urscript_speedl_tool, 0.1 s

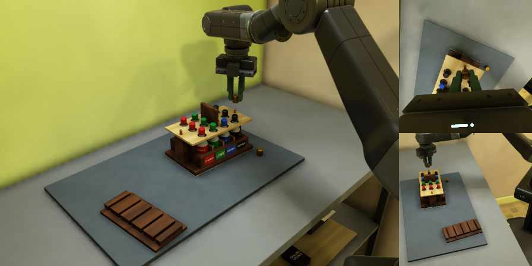R 100 454 1049, 1 100 0, 94 -1 -35, 18. Base. Camera 621, -1 48 88, 100 2 0

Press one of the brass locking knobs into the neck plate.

speedl(in_tool([0.001, 0.000, 0.070, 0.00, 0.00, 0.00]), a=5)
rq_move(255)
set_base([0.000, 0.000, 0.00])
